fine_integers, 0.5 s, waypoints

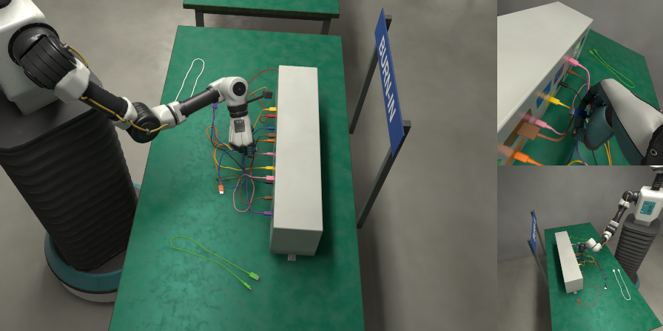R 453 -442 100, 21 -19 -96, -68 -73 0, 4, tips 16 32 107, 18 57 109, 7 45 63, -10 43 55, -22 42 51. Base. Camera -181 -1123 1344, 39 42 -82, 77 -64 3
45310,-44212,9998,28020,-11013,4011,389,1611,3191,10732,1826,5667,10940,670,4494,6280,-1005,4320,5549,-2185,4190,5085,0,0,0

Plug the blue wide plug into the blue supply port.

47231,-45812,10498,27135,-11739,5344,0,1709,3791,10231,2132,4333,10119,672,4503,6282,-1018,4350,5524,-2144,4188,5088,3,43,4
